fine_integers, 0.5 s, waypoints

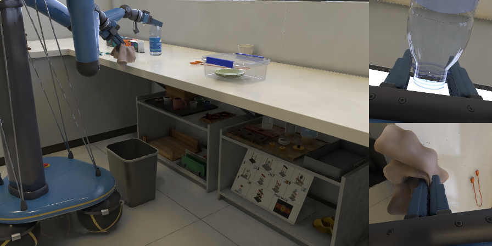R 454 -92 863, 63 -23 -74, 70 -26 67, 8. L 866 -30 936, 84 -42 -34, 44 90 0, 55. Base. Camera -976 -1330 1091, 81 49 -33, 52 -86 0
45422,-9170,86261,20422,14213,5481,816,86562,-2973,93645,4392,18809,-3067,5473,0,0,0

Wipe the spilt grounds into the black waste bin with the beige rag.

45418,-9168,86278,20379,14191,5512,405,86553,-2974,93666,4397,18796,-3059,5183,5,17,4
